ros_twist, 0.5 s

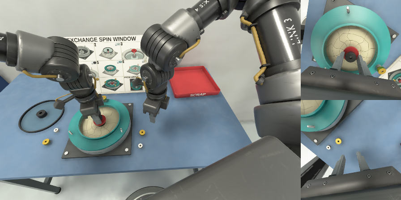R 388 -160 104, 0 0 -100, 70 -72 -1, 36. L 487 55 82, 0 0 -100, 100 -10 0, 39. Base. Camera 123 -30 526, 62 -26 -74, -39 -92 0

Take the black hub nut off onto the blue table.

right_twist: {linear: {x: 0.000, y: 0.000, z: 0.000}, angular: {x: 0.00, y: 0.00, z: 0.00}}
right_gripper: {position: 0.036}
left_twist: {linear: {x: 0.000, y: -0.001, z: 0.000}, angular: {x: 0.00, y: 0.00, z: -2.03}}
left_gripper: {position: 0.039}
cmd_vel: {linear: {x: 0.000, y: 0.000}, angular: {z: 0.000}}
